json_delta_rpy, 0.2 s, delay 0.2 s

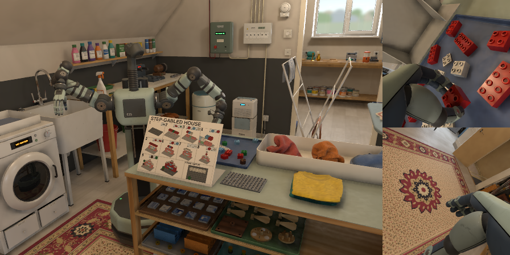R 436 -355 291, 0 0 -100, 100 0 0, 81, tips 13 -10 103, 18 89 104, 3 90 105, -11 90 102. L 355 484 59, -1 0 -100, -81 59 1, 26, tips 13 -20 104, 20 -58 105, 5 -59 105, -8 -36 47. Base. Camera 2085 174 701, -94 10 -31, 11 99 -2

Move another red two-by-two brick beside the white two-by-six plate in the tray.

{"right": {"position": {"x": -0.3, "y": 0.1, "z": 0.2}}, "left": {"position": {"x": 0.5, "y": -0.1, "z": -0.6}, "grip": 0.15}}
